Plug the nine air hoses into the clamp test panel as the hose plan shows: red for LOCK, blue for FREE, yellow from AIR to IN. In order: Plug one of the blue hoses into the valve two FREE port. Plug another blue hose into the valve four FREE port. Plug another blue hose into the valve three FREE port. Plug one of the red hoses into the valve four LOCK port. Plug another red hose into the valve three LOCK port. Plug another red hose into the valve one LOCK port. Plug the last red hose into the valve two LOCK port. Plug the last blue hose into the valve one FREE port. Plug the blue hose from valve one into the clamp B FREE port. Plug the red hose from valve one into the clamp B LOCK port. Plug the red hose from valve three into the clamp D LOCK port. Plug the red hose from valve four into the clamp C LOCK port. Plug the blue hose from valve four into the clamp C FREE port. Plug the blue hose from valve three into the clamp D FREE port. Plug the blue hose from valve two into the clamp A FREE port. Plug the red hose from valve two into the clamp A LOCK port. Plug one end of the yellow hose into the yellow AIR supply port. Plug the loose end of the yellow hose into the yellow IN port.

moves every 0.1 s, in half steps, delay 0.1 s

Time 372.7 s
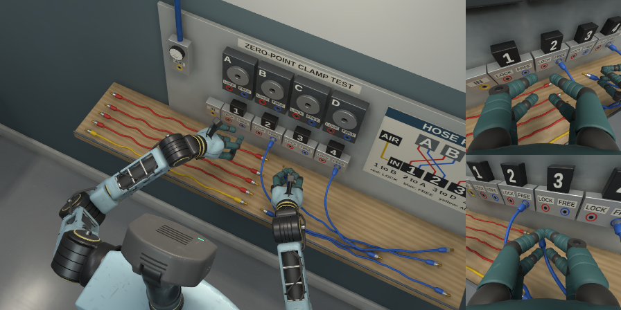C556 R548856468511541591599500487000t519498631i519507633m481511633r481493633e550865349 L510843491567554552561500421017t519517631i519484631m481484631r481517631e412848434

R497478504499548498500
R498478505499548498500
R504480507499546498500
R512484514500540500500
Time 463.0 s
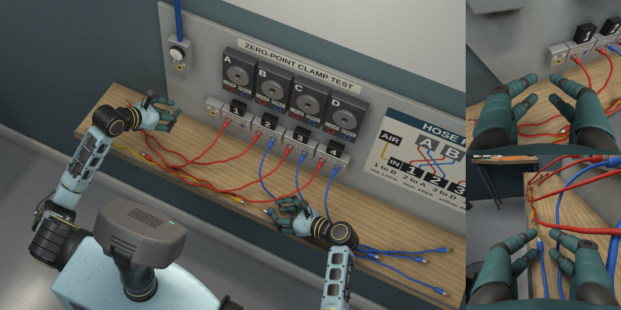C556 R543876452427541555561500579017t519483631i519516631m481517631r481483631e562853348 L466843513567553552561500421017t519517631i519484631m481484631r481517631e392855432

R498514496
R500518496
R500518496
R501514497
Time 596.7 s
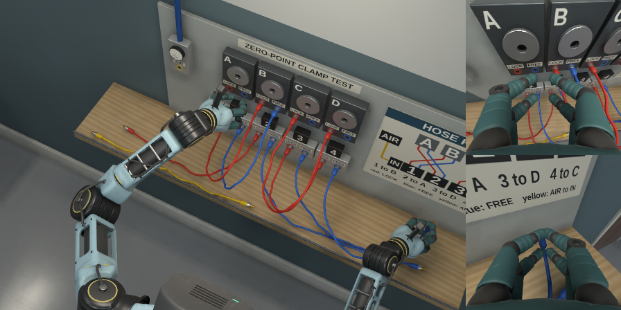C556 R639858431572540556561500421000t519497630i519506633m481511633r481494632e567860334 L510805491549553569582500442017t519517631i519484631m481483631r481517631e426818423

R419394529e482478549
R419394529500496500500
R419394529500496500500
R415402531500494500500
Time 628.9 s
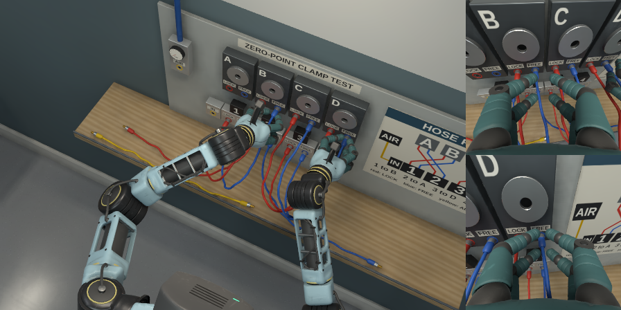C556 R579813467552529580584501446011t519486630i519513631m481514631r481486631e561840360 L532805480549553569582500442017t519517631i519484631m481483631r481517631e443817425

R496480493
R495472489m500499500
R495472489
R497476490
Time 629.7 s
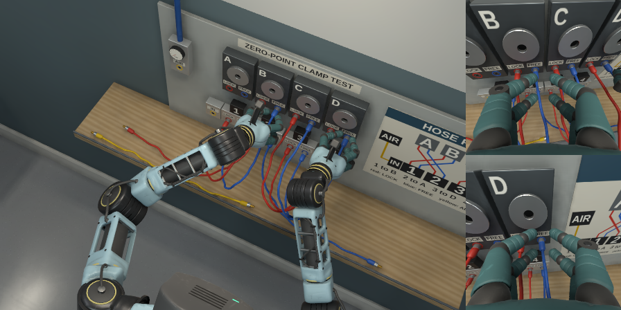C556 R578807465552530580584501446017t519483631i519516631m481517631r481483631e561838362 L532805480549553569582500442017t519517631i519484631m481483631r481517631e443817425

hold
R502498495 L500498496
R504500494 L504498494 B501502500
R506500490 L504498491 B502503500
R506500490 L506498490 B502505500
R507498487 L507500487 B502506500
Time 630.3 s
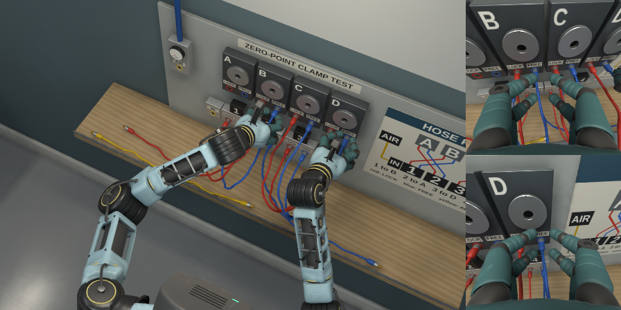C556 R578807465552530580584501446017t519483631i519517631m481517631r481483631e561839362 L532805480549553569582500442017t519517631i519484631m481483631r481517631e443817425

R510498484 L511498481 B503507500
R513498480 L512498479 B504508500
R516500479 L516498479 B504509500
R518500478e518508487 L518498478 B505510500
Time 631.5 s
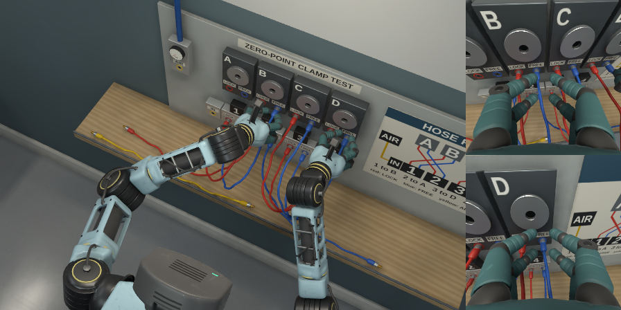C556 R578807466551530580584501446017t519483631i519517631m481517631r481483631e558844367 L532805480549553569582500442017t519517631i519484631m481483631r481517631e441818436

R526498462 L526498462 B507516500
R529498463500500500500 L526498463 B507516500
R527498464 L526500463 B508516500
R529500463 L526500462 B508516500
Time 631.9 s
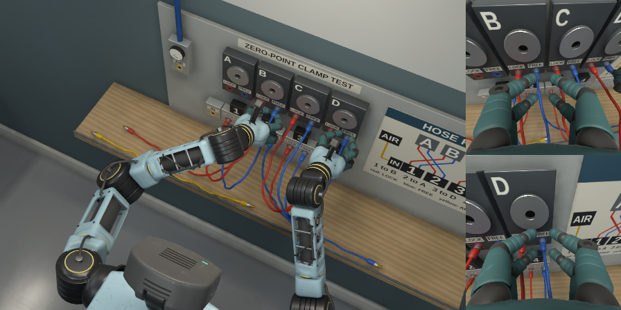C556 R578807466551529581584501446017t519483631i519517631m481517631r481483631e556846369 L532805480549553569582500442017t519517631i519484631m481483631r481517631e440817441

R527500464e522510476 L529500463 B508516500
R527498464 L527498464 B507516500
R524498463 L524498463 B507516500
R525498465 L522498464 B507515500
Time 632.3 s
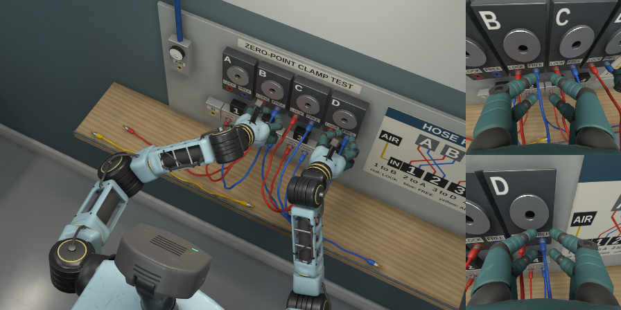C556 R578807466551529581584502446017t519483631i519517631m481517631r481483631e554848371 L532805480549553569582500442017t519517631i519484631m481483631r481517631e440817446

R523498466 L523498466 B507514500
R522500469 L522498469 B506513500
R522500469 L523498471 B506513500
R519498471 L521498470 B505512500
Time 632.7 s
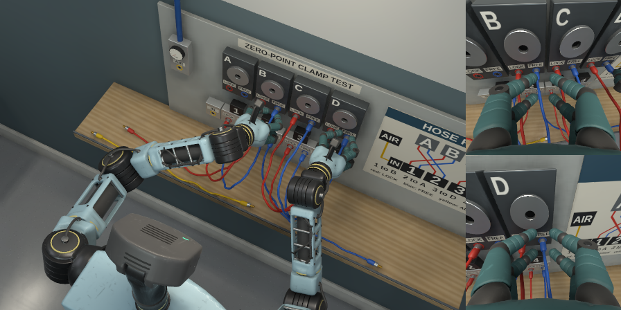C556 R578807466551530581584501446017t519483631i519517631m481517631r481483631e552850372 L532805480549553569582500442017t519517631i519484631m481483631r481517631e440816449

R518498473 L518500473 B505511500
R517498476 L514500475e513494496 B505510500
R516498479 L513500478 B505509500
R513498482 L513500482 B504508500
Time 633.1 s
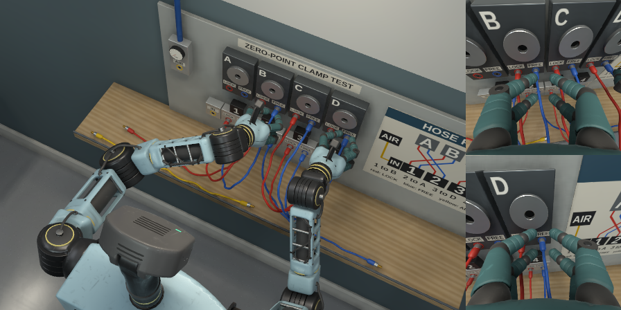C556 R578807465551529581584501446017t519483631i519517631m481517631r481483631e551851374 L532805480549553569582500442017t519517631i519484631m481483631r481517631e441816452

R510498484 L512498483 B503507500
R508498485 L508496485 B502505500
R505498487 L505496487 B502504500
R504498489 L504498489
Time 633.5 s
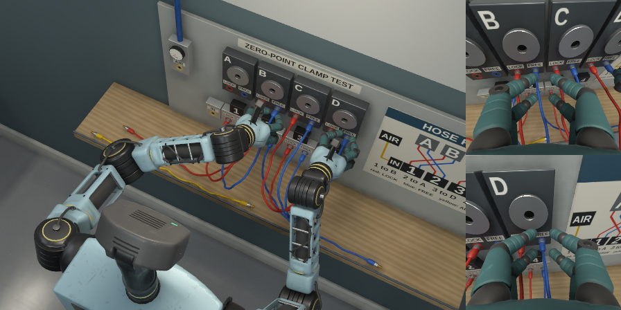C556 R578807465551530581584501446017t519483631i519517631m481517631r481483631e549852375 L532805480549553569582500442017t519517631i519484631m481483631r481517631e441815454

B501502500
R501498497
hold
hold
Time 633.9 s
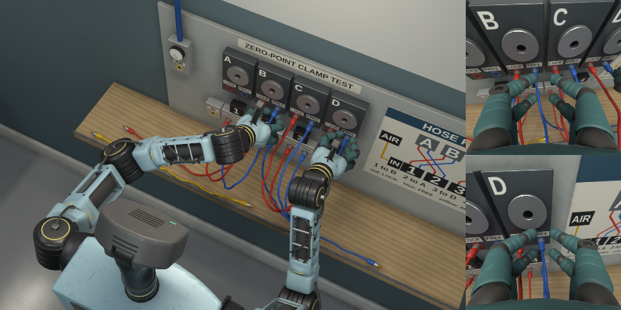C556 R579807465551530581584502446017t519483631i519517631m481517631r481483631e549852375 L532805480549553569582500442017t519517631i519484631m481483631r481517631e441815454

hold
R508492489498500501500 L485498505
R519486479496500502500 L467498514
R537480462493502504500 L436498529
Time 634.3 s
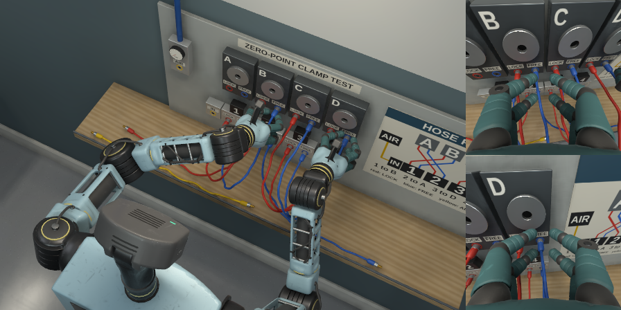C556 R579807464551530580584502446017t519483631i519517631m481517631r481483631e549852375 L532805480549553569582500442017t519517631i519484631m481483631r481517631e440815454

R550480444490506503500 L410500543
R553502431490514503500 L389500555e401522525
R549530422494524501500 L376500561e390520521
R539564421497532499500 L373500563e385516515
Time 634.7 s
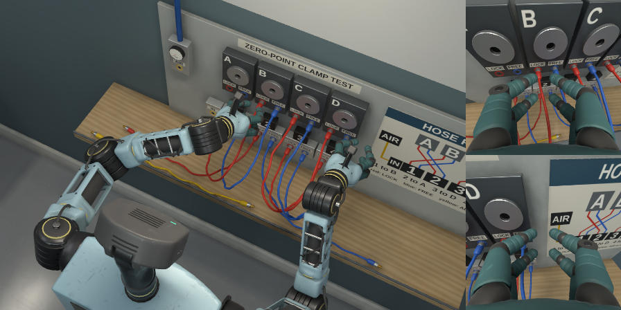C556 R587805456554535577582500443017t519483631i519517631m481517631r481483631e553850374 L518805487549553569581500442017t519517631i519484631m481483631r481517631e430818458

R531586418501540497500 L371498564e383516507
R524600419503544496500 L371498564e381512499
R521606420504546496500 L371500564
R512610425503546496500e446546413 L371500564
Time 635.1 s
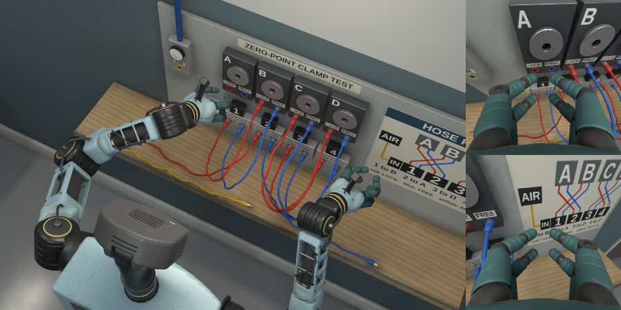C556 R593819442569533564568500427017t519483631i519517631m481517631r481483631e550859361 L497805498550553569581500442017t519517631i519484631m481483631r481517631e411821459

R500614433500546500500e441538426 L372500561
R484616445499546503500e438532446 L376498560
R472614458498542505500e434526466 L384498555
R473584473498530505500 L419498540
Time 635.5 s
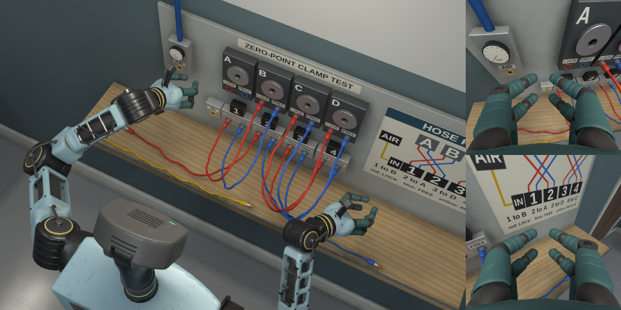C556 R594837432583533545548501412017t519483631i519517631m481517631r481483631e541866348 L477805508550553569581500442017t519517631i519484631m481483631r481517631e392822456

R481546485497518504500 L455498522
hold
L499498498
hold
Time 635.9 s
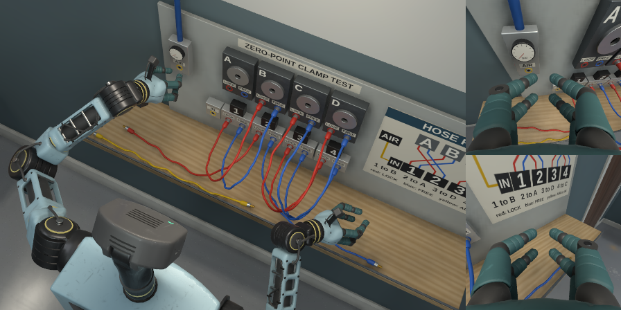C556 R591845429586535536538500408017t519483631i519517631m481517631r481483631e534868346 L469805512549553569581500442017t519517631i519484631m481483631r481517631e384821453

hold
hold
hold
R500500500
hold
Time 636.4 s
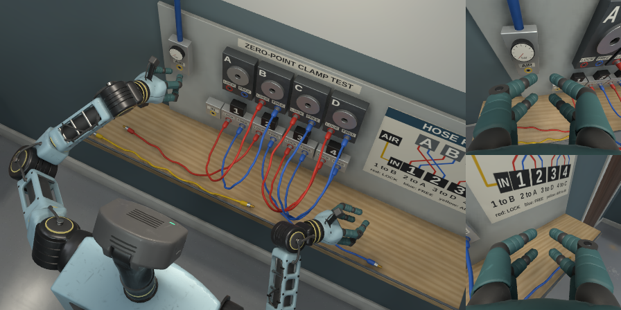C556 R591845429586535536538500408017t519483631i519517631m481517631r481483631e534868346 L469805512549553569582500442017t519517631i519484631m481483631r481517631e384821453

hold
hold
R483538488499512503500 L487498504
R470576479499526507500e459508494 L474498511
R457606472497536508500e445510494 L474500511
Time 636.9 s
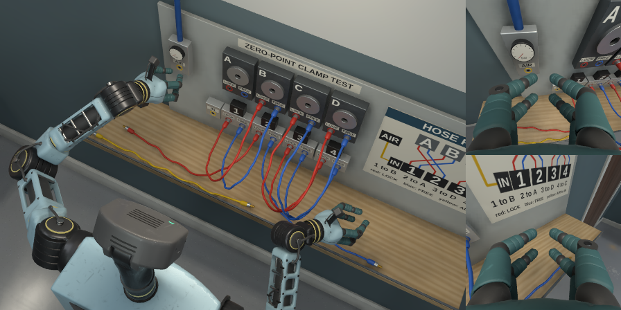C556 R591846429587536535537500407017t519483631i519517631m481517631r481483631e533868346 L469805512549553569582500442017t519517631i519484631m481483631r481517631e384821453

R457604472497538508500e448508499
R465588475497532508500e457506503
R476564483498524505500
R488538488
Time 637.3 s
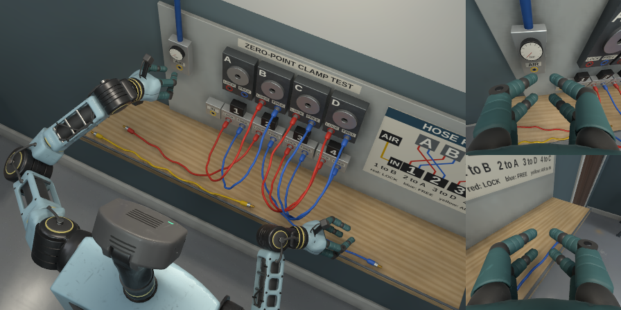C556 R584863425590540517518500402017t519483631i519517631m481517631r481483631e525870345 L465805514549553569582500442017t519517631i519484631m481483631r481517631e381821452

R495516494499506503500
hold
hold
hold
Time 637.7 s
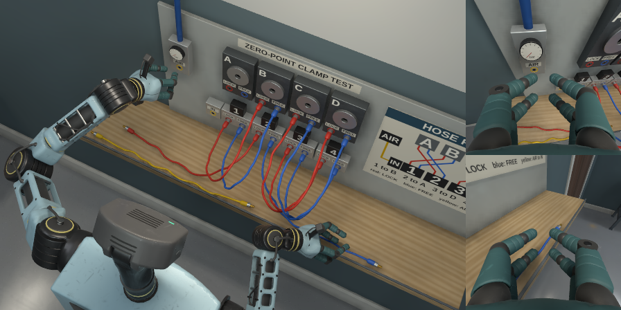C556 R582868423590541511512500401017t519483631i519517631m481517631r481483631e523870345 L465805514549553569582500442017t519517631i519484631m481483631r481517631e381821452

hold
hold
R501500497
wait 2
R521506494500498500500
R544514489500494500500
R572526484500490500500
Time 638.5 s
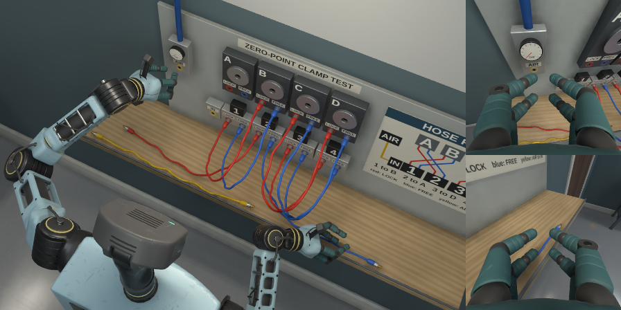C556 R583868423590542511513500401017t519483631i519517631m481517631r481483631e523870345 L465805514549553569582500442017t519517631i519484631m481483631r481517631e381821452

R590532480501488497500e546494462
R592534479501488497500e548492461
R580534481501490497500
R553532485500492500500
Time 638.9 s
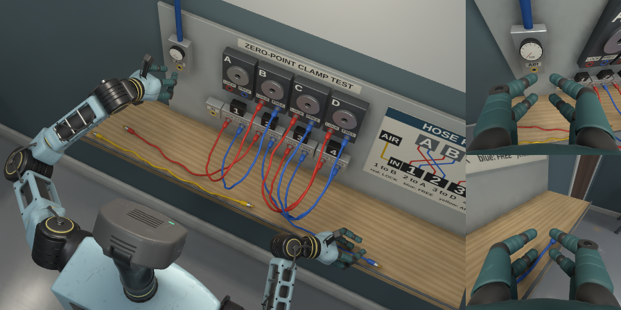C556 R596873421590541516518500402017t519483631i519517631m481517631r481483631e529869340 L465805514549553569582500442017t519517631i519484631m481483631r481517631e381821452

R527532491
R509528496
R501522497
hold
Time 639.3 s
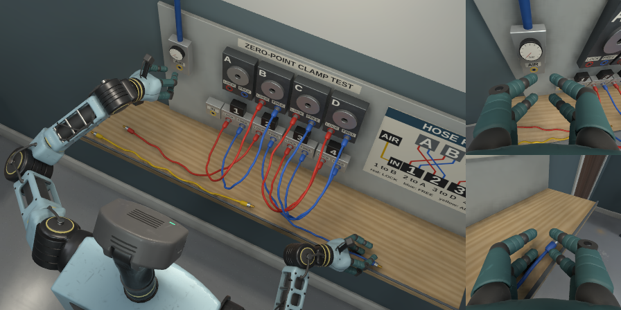C556 R603878420589541519521500402017t519483631i519517631m481517631r481483631e532868337 L465805514549553569582500442017t519517631i519484631m481483631r481517631e381821452

hold
R499508498t500504500i500495500m500496500r500504500
hold
Rt500504500i500495500
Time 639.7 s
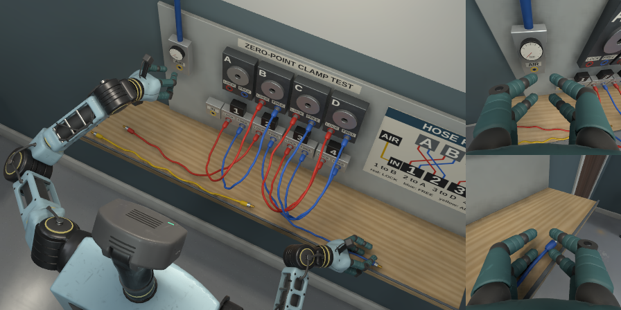C556 R603879420589540519522499402016t519484631i519516631m481516631r481483631e532868337 L465805514549553569582500442017t519517631i519484631m481483631r481517631e381821452

Rt500504500i500495500m500496500r500504500
Rt500504500i500495500m500496500r500504500
Rt500504500i500495500m500496500
Rt500504500i500495500m500496500r500504500
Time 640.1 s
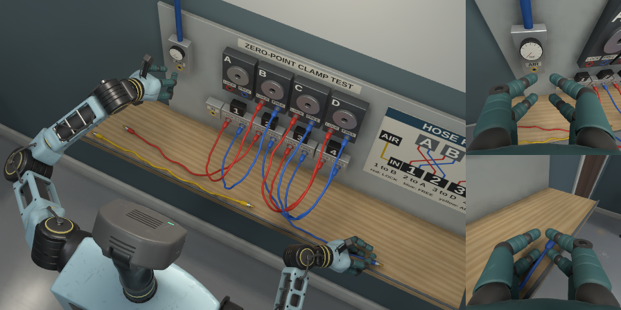C556 R602879420589541519522499402004t519489631i519510631m481512631r481488631e532868337 L465805514549553569582500442017t519517631i519484631m481483631r481517631e381821452

Rt500504500i500495500m500495500r500504500
Rt500504500i500495500m500495500r500505500
Rt500505500i500494500m500494500r500505500
Rt500505500i500494499m500493499r500506500 L501498497
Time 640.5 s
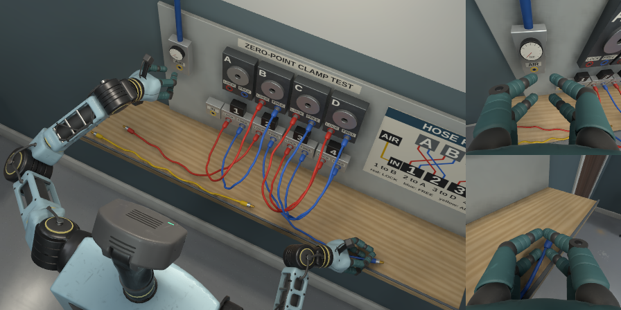C556 R602879420589541519522499402000t519493631i519506632m481511632r481490631e532868337 L465805514549553569582500442017t519517631i519484631m481483631r481517631e381821452

Rt500506500m500492499r500507500
Rt500506499m500491499r500505499
Rt500511494i500482491m500483492r500515492
Rt500523486i500466478m500467479r500532479
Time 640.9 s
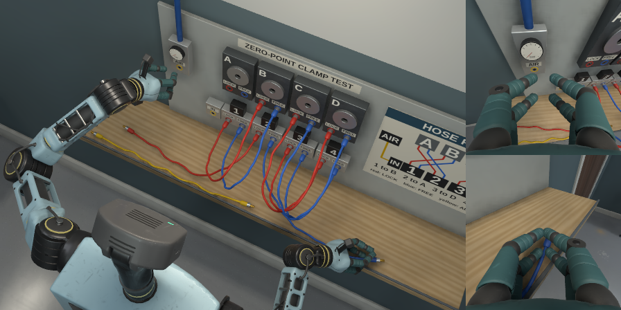C556 R602879420589541519522499402000t519494633i519507633m481510633r481491633e531868337 L465805514549553569582500442017t519517631i519484631m481483631r481517631e381821452

Rt500532476i500454460m500455461r500545462
R501500497t500534474i500452454m500453456r500546457
R498494496t500533475m500455458r500545459
R491480496501496502500m500455458r500544459 L501498497
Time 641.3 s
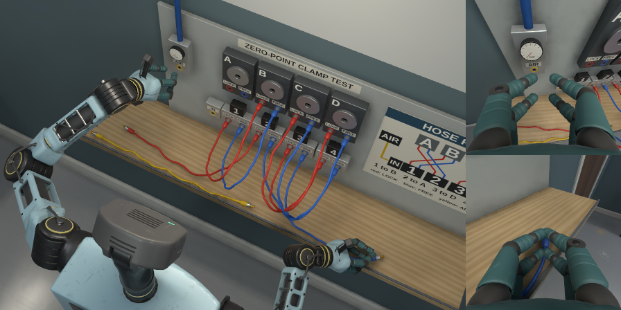C556 R602879420589541519522499402000t519497631i519506633m481506632r481495631e531868337 L465805514549553569582500442017t519517631i519484631m481483631r481517631e381821452

R483462497500490504500
R470444503498480510500e512496488
R458430510494470514500e519494488
R449424514491462518500e526494494
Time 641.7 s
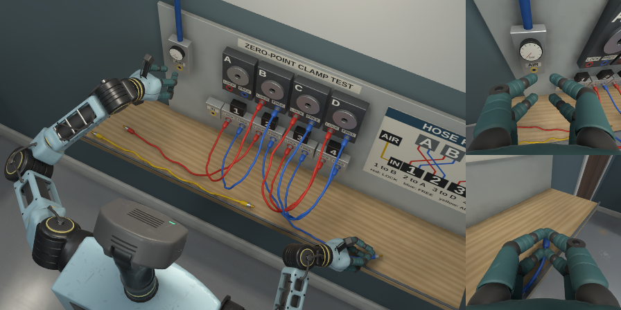C556 R600875420587543523526500403000t519497631i519506633m481506632r481495631e532868335 L465805514549553569582500442017t519517631i519484631m481483631r481517631e381821452

R444418519490458521500e527494505
R445414520490456521500e533492517
R449406519490454521500e539490530
R456396515490452516500e550486542
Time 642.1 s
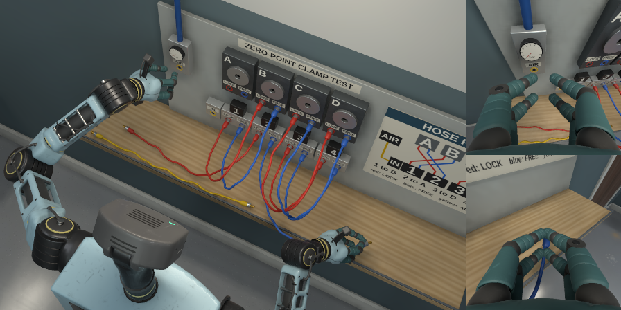C556 R591862423575553538546499411000t519497631i519506633m481506632r481495631e536867335 L465805514549553569582500442017t519517631i519484631m481483631r481517631e381821452

R466386512489452514500e558480558
R475376508490452512500e566472574
R479372508490450512500e573460589
R481370507489450510500
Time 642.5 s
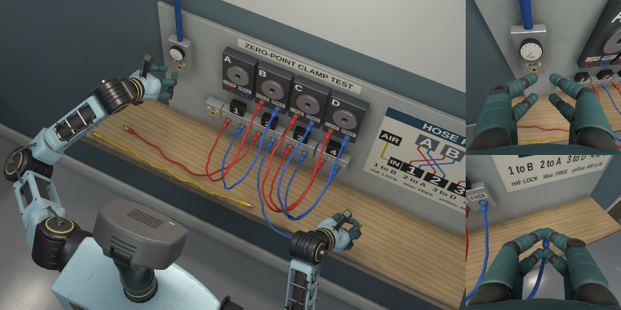C556 R585845426558562553568499426000t519497631i519506633m481506632r481494631e544864343 L465805514549553569582500442017t519517631i519484631m481483631r481517631e381821452

R479368508491450509500e584430597
R469372513492454506500e597410575
R453378519496456504500e607394545
R435392526499462503500e594394532
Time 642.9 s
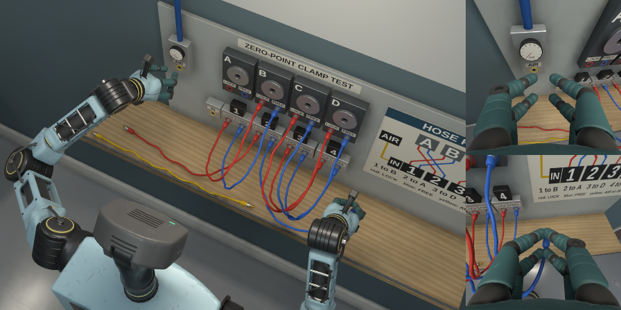C556 R581824428539567563585499448000t519497631i519506633m481506632r481495631e557855358 L465805514549553569582500442017t519517631i519484631m481483631r481517631e381821452

R419408534503468501500e571404532
R402430546506476499500e550416533
R392452556508482498500e537424533
R383474560509488500500e528430533
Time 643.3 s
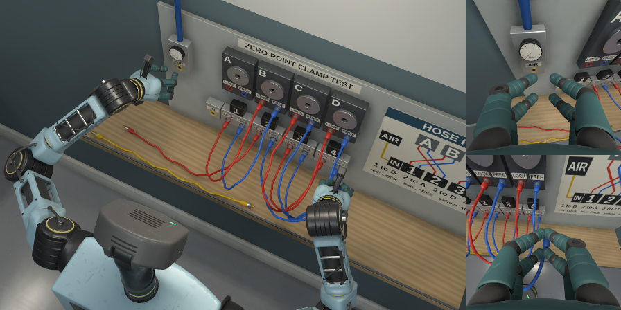C556 R569809434527567569593499464000t519497631i519506633m481506632r481495631e571838363 L466805514549553569582500442017t519517631i519484631m481483631r481517631e381821452

R377486563507490501500e519428542
R375494564507492501500e510426551
R376496566507492501500e498428559
R376498566507494501500e477442574
